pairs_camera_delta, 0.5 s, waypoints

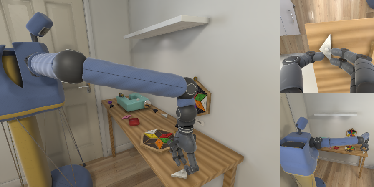R 195 328 642, 4 96 27, -31 -24 92, 16, tips 0 -20 158, 15 19 160, -15 18 160. Base. Camera 1355, -4 -96 -27

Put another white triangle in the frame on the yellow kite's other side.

position x=+1 y=+25 z=+4 rotation rx=+0.0 ry=+0.0 rz=+0.1 grip=+1 thumb thumb_x=+0 thumb_y=+0 thumb_z=+0 index index_x=+0 index_y=+1 index_z=+0 middle middle_x=+0 middle_y=+0 middle_z=+0
